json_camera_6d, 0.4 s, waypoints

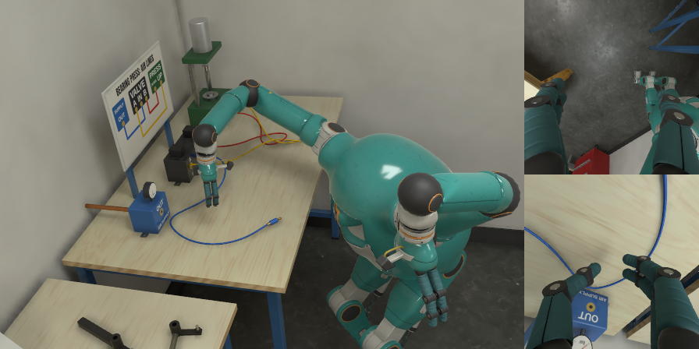R -169 78 1801, 2 84 55, 27 52 -81, 30, tips 0 -24 146, 12 24 147, -12 23 147. L 284 224 1053, 9 82 56, -44 -47 76, 126, tips 0 75 145, 12 -74 147, -12 -74 147. Base. Camera 1989, -10 -82 -56
{"right": {"position": [-0.169, 0.078, 1.801], "rotation": [0.962, -0.166, 0.216, 0.272, 0.520, -0.810], "gripper": 0.030, "thumb": [0.000, -0.024, 0.146], "index": [0.012, 0.024, 0.147], "middle": [-0.012, 0.023, 0.147]}, "left": {"position": [0.284, 0.224, 1.053], "rotation": [-0.892, 0.320, -0.320, -0.443, -0.474, 0.761], "gripper": 0.126, "thumb": [0.000, 0.075, 0.145], "index": [0.012, -0.074, 0.147], "middle": [-0.012, -0.074, 0.147]}, "base": [0.000, 0.000, 0.000]}

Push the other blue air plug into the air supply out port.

{"right": {"position": [-0.170, 0.079, 1.802], "rotation": [0.962, -0.165, 0.217, 0.272, 0.518, -0.811], "gripper": 0.030, "thumb": [0.000, -0.024, 0.146], "index": [0.012, 0.024, 0.147], "middle": [-0.012, 0.023, 0.147]}, "left": {"position": [0.282, 0.224, 1.054], "rotation": [-0.892, 0.323, -0.318, -0.442, -0.471, 0.763], "gripper": 0.126, "thumb": [0.000, 0.075, 0.145], "index": [0.012, -0.074, 0.147], "middle": [-0.012, -0.074, 0.147]}, "base": [-0.005, 0.005, 0.034]}
